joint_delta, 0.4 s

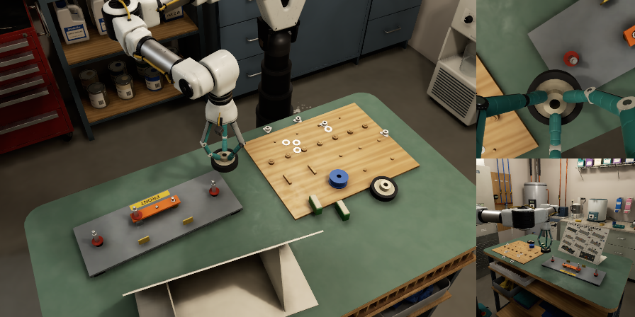R joints 94 78 -93 95 -90 90 -15, 469 -441 136, 0 0 -100, -85 -53 0, 23, tips 0 -18 199, 15 8 199, -16 9 199. Torso joints 396. Base. Camera 1295 -774 1066, -62 28 -73, 44 90 -2

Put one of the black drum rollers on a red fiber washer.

R496526507481496505455485t500516495i483489493m517488492 B500500500
